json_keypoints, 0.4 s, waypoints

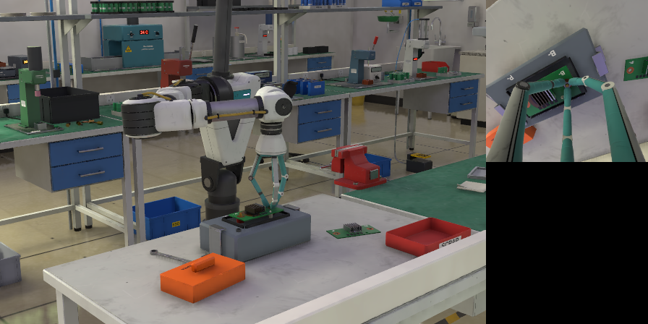R 404 -210 109, 0 0 -100, 90 43 0, 9, tips 0 -11 199, 10 5 199, -9 7 199. Base. Camera 1605 -1598 671, -67 71 -23, 73 68 -1
{"arm": {"points": [403.9, -210.2, 228.6, 390.3, -216.4, 108.6, 416.8, -204.0, 108.6], "thumb": [0.0, -10.8, 199.2], "index": [10.1, 4.9, 199.2], "middle": [-9.0, 6.6, 199.2]}, "base": [0.0, 0.0, 0.000]}

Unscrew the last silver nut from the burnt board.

{"arm": {"points": [403.6, -210.4, 227.5, 389.0, -213.4, 107.5, 417.4, -206.7, 107.4], "thumb": [0.0, -11.8, 198.9], "index": [11.1, 4.9, 199.2], "middle": [-10.0, 6.6, 199.2]}, "base": [0.1, 0.2, 0.000]}
